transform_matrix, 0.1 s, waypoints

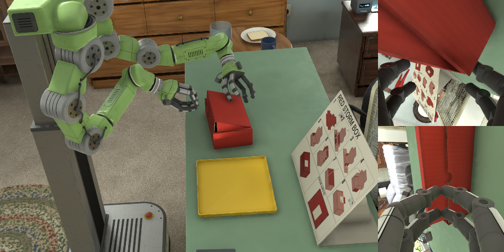R 413 11 126, 83 5 -56, -56 -3 -83, 0, tips 18 -7 146, 18 7 147, -18 7 147, -18 -7 146. L 600 86 90, 26 -81 -53, 68 54 -50, 79, tips 19 45 147, 18 -50 146, -18 -45 146, -18 45 147. Base. Camera 453 -1561 1172, -4 81 -59, 100 -1 -8
right matrix: 0.062 -0.561 0.826 0.413 -0.998 -0.034 0.052 0.011 -0.001 -0.827 -0.562 0.126; gripper: 0.000; thumb: 0.018 -0.007 0.146; index: 0.018 0.007 0.147; middle: -0.018 0.007 0.147; ring: -0.018 -0.007 0.146
left matrix: -0.690 0.677 0.256 0.600 0.228 0.540 -0.810 0.086 -0.687 -0.500 -0.527 0.090; gripper: 0.079; thumb: 0.019 0.045 0.147; index: 0.018 -0.050 0.146; middle: -0.018 -0.045 0.146; ring: -0.018 0.045 0.147
base: 0.000 0.000 0.000

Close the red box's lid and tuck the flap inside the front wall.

right matrix: 0.054 -0.562 0.825 0.412 -0.999 -0.029 0.045 0.010 -0.001 -0.827 -0.563 0.127; thumb: 0.018 -0.001 0.143; index: 0.018 -0.005 0.141; middle: -0.018 -0.004 0.142; ring: -0.018 0.003 0.141
left matrix: -0.608 0.741 0.284 0.595 0.304 0.548 -0.779 0.083 -0.733 -0.388 -0.559 0.083; gripper: 0.063; index: 0.018 -0.043 0.146
